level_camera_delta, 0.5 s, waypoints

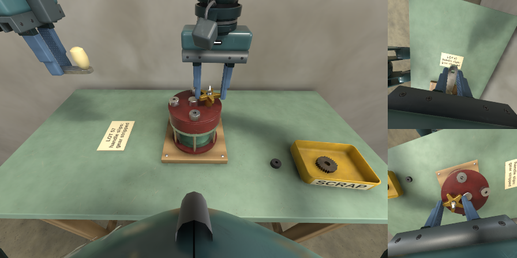R 36 189 295, 0 100 0, -100 0 5, 44. L -275 141 318, 0 100 0, 2 0 100, 21. Base. Head 0 46. Camera 357, 0 72 70, 100 0 0

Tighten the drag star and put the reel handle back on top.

R498499498500635499490 L500500500500500500479 B500500500 E500499
